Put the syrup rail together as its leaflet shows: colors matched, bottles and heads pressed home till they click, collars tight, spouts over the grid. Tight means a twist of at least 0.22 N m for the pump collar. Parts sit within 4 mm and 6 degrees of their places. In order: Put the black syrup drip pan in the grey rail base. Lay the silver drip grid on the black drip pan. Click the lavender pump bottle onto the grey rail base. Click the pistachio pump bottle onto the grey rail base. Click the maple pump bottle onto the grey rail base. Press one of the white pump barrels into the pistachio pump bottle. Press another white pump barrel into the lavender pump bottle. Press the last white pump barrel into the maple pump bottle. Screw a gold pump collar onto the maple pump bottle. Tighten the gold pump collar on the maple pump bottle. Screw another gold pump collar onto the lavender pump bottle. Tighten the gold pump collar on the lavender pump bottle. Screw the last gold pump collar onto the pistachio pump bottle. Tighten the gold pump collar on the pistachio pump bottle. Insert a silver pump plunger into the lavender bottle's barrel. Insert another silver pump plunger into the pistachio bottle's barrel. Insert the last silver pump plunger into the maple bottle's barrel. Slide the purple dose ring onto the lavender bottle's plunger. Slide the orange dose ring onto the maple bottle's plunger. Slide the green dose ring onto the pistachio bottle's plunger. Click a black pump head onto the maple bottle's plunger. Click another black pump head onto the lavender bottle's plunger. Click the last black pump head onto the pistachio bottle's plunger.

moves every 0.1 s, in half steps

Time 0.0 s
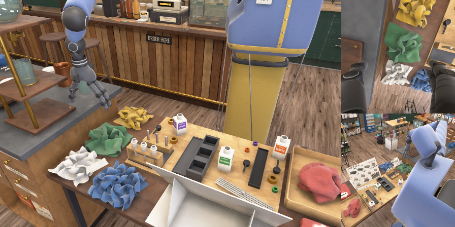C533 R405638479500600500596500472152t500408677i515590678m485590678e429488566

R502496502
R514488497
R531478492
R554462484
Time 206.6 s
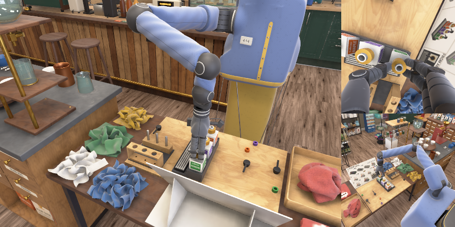C533 R525666428499600497474497404027t500474676i515525678m485522678e467556517

R508498501502534500500
R508498501500508500500
hold
Rt500510497
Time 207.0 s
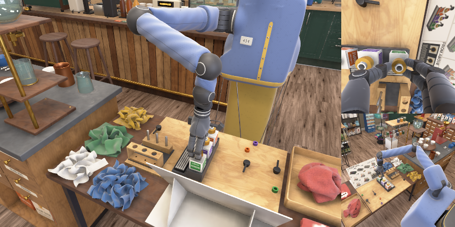C533 R525666428498600497459497409027t500474676i515525678m485522678e467558516

Rt500505499i500496499m500496499
R508498501500496500500t500499500i500500501m500500501e506488497
R508498501500494500500t500498500i500502500m500502500e504484499
Rt500497500i500503500m500503500e504494497
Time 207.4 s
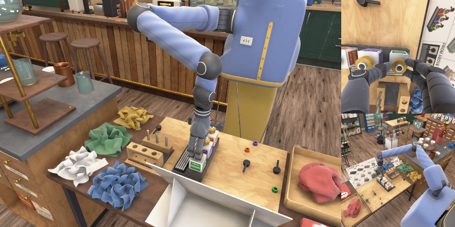C533 R526666428498600497460497408031t500472676i515527679m485525679e468555516

R506500501502472500500t500497500i500503499m500503499e508482497
R504500499502436500500t500498500e506472501
R502496500500410500500e505470503
R502496502500402500500i500501500
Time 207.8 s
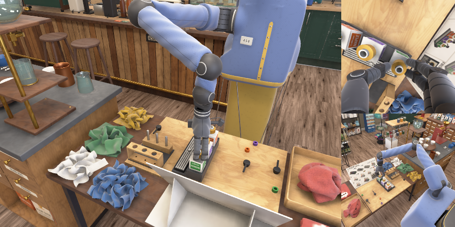C533 R526666428500600497507497400036t500470676i515529678m485527678e469550516

R502496500500400500500t500501500e506476501
R502498500500398500500t500500499m500503500
R504496499500398500500t500500499e510476498
R502496500500404500500t500499500
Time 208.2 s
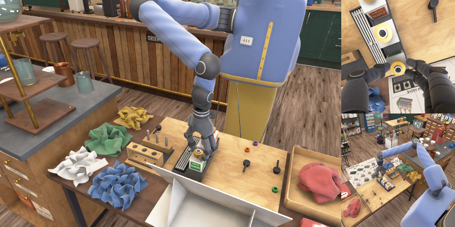C533 R526666427502600498572497431037t500470675i515529678m485529678e471544516

R502496502500412500500
R502498500500412500500t500500501
R504496499500406500500
R504498499500400500500t500501500
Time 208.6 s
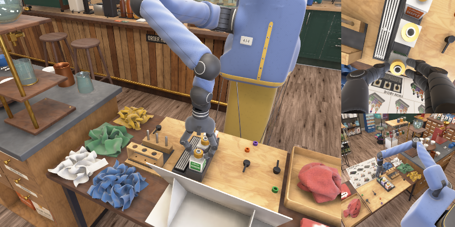C533 R526666427503600499600497491039t500469677i515529678m485530678e473540516

R504496501500400500500
R504496501500400502500e524470489
R504496499500400500500
R504496501500398500500t500502499
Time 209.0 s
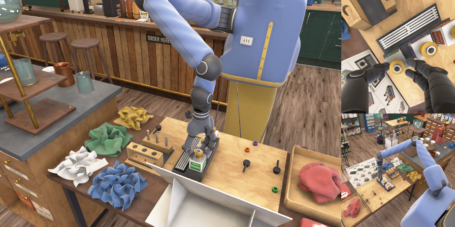C533 R526666427503600501580497560039t500468676i515529678m485530678e477533514

R502496502500398500500t500503499e530466488
R502496502500394502500
R504496501500392502500
R505498503500394500500t500503500e535466490
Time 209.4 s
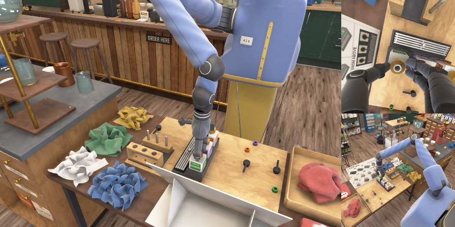C533 R527666427501600503516497599038t500469676i515529678m485530678e484525512

R505498503500396500500
R503496504500392500500
R503496504500392500500e539464491
R500496502500394500500
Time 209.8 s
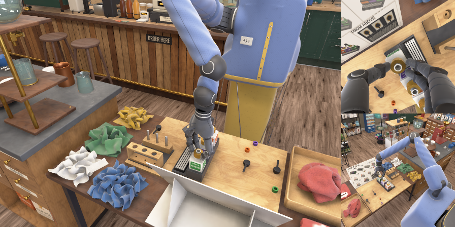C533 R527666428499600502442497581036t500471676i515529678m485530678e492517511

R500496502500394500500
R500496502500392500500t500501499e541466492
R502496502500392500500
R502496502500396500500
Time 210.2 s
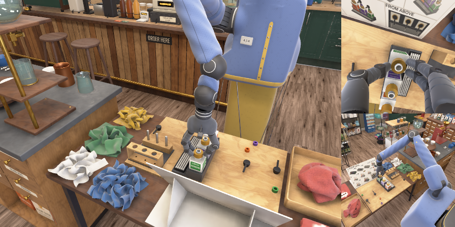C533 R527666428498600501401497516036t500471676i515529678m485530678e501508510

R500498502500402500500t500499500i500496500m500496500e524486496
R500496500500402500500t500498501e506496499
R500498502500404500500i500496500m500496500e496504501
R502496502500432500500t500498501i500496500m500496500e494506499
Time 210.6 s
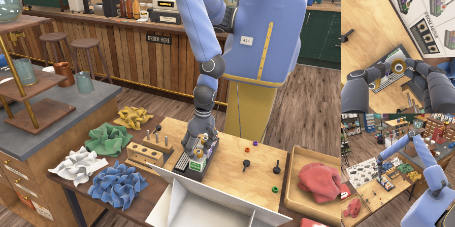C533 R526666428498600499414498450034t500470676i515526678m485526678e504505510

Ri500501500m500496500
R506496499500524500500i500501500m500496500e471526499
R504500501500574500500i500501500m500496500
R502500502500602500500t500506499i500494499m500496499
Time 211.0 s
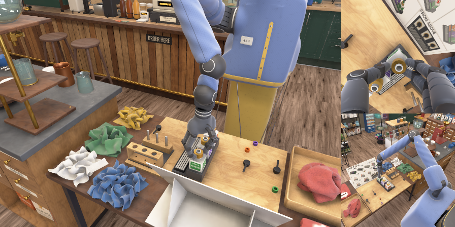C533 R526666428498600500403498475034t500469677i515527678m485523678e499509511

R502498502500610500500t500515495i500487496m500490496
R504498501500610500500t500522492i500482494m500484494
R506498501500608502500t500521492i500483494m500484494
R504496501500606502500t500521492i500482494m500484494e471542497
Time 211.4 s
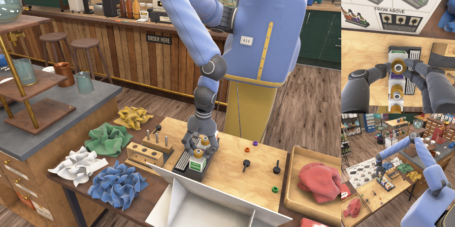C533 R526666428498600502414497551026t500474675i515524677m485521677e491518511

R504496501500608500500
R504496501500610500500
R504496501500608500500e470544501
R503496504500606500500
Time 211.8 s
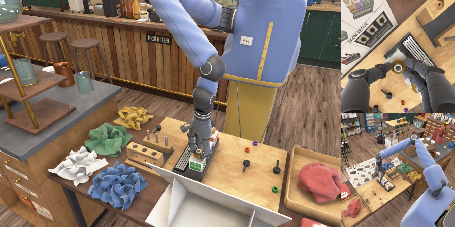C533 R526666427500600503476498597026t500473676i515523677m485521677e484526512

R505496503500606500500
R503496504500604500500e474544503
R503496504500604500500
R503496504500604500500
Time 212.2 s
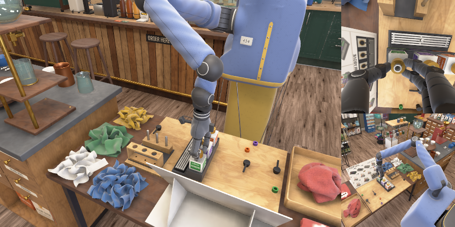C533 R526666427502600502549498587026t500472676i515522677m485520677e477534514

R503498504500604500500i500485495m500487496e478542502
R503498504502602500500
R503496504502602500500
R503498506500600500500e481538506
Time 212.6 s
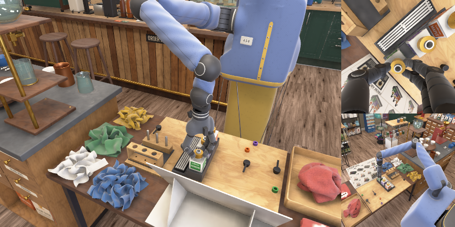C533 R526666427503600500595497530026t500472676i515522677m485520677e472542515

R505498505500598500500
R505496505500598500500
R505498507500600500500e486536503
R505498507500600500500e490528502
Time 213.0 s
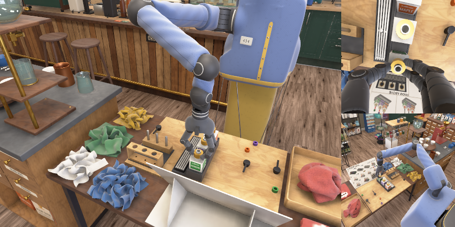C533 R526666427502600498591497459026t500473676i515522677m485520678e469549517

R505496507500598500500e494526499
R507496507500598500500e492532499
R507498507500600500500i500484494m500485494e495530497
R507498507502598498500
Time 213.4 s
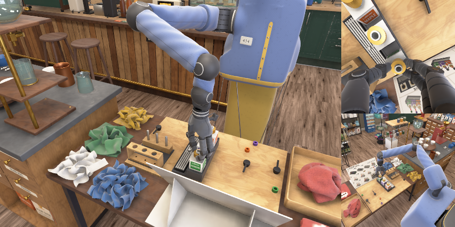C533 R525666427501600497542497409026t500473676i515523678m485522678e467554517

R507496505502598500500
R507498503500590500500
R502498502500558500500i500486495m500479493e501514496
R498498500500522500500
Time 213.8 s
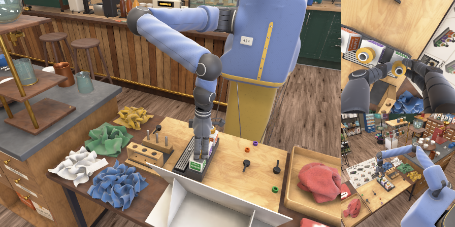C533 R527666428500600497493497400025t500475675i515519677m485526678e467558516

Rt500519493i500489496m500476492
hold
Rt500514495i500493497m500483494
R496496503t500504499i500498499m500495499e502492500
R494494503t500499500i500501500m500501500e504484499
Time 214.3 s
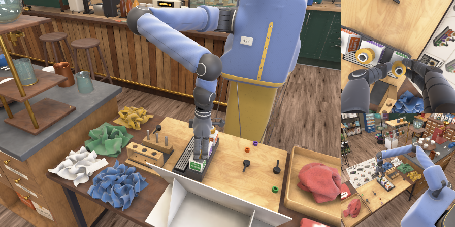C533 R527666428500600497493497400026t500474675i515519677m485526678e467557516

Rt500498500i500502500m500502500
Rt500497500i500502500m500503500
Rt500496500i500503500m500505500
Rt500493501i500510500m500506500
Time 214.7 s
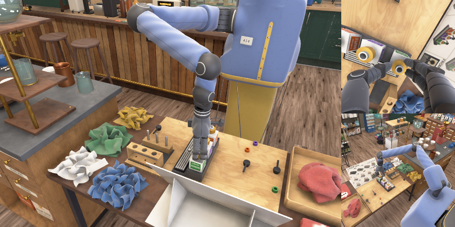C533 R526666428500600498492497400034t500470676i515525678m485530679e467555517

R502498500t500495501i500512500
Ri500511500
R504492501i500503500m500500499
R502472502i500499500e505468503
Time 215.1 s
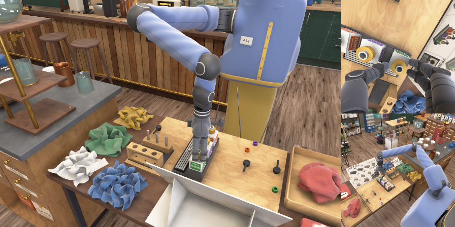C533 R526666428500600497492497400047t500466677i515536678m485534679e467555517

R495452507e508434511
R480442522500498500500e503414526
R463452541500496500500t500505500i500496500m500495500e488420545
R438474560502492500500t500510500i500488500m500489500e465454561
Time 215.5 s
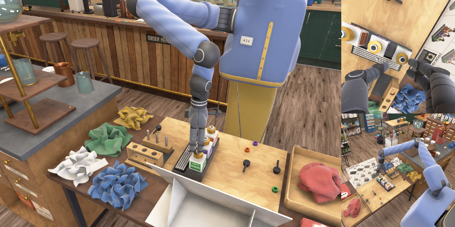C533 R522656432499600497493497400044t500467677i515533678m485532678e467539522

R422500573504490499500t500508498i500494499m500494499e446490573
R417520580504490499500t500503500i500498500m500498500e439512576
R419526580502492500500t500502500i500499500m500499500e441516578
R423528577502492500500t500512497i500489498m500490498e445518577
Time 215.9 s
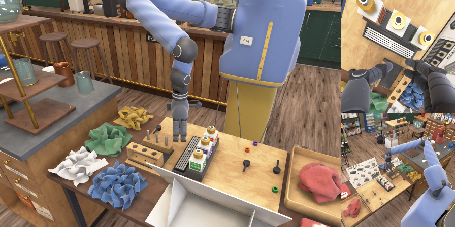C533 R504659448500600499500499400030t500474676i515527678m485526678e455538539

R430526572502492500500t500502500i500497500m500497500e454520569
R443520557502492502500t500505499i500496499m500496499
R459512540502494502500t500495502i500502501m500502501
R478508524
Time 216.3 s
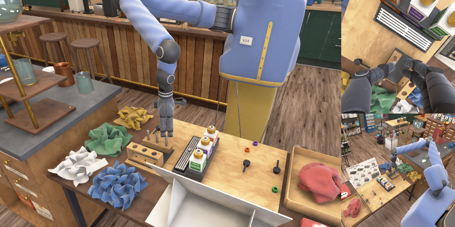C533 R492664460500600499506499400019t500480675i515522677m485521677e447541552

R489504516
Rm500501501
hold
R502496500
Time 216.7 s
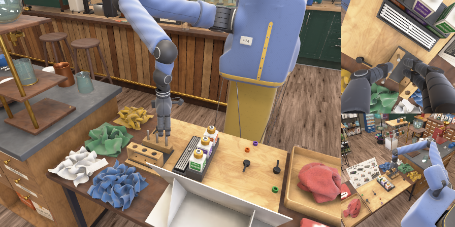C533 R490665462500600500506500400024t500476676i515523678m485523678e446542554

hold
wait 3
R503510504
R503524504
R503532504
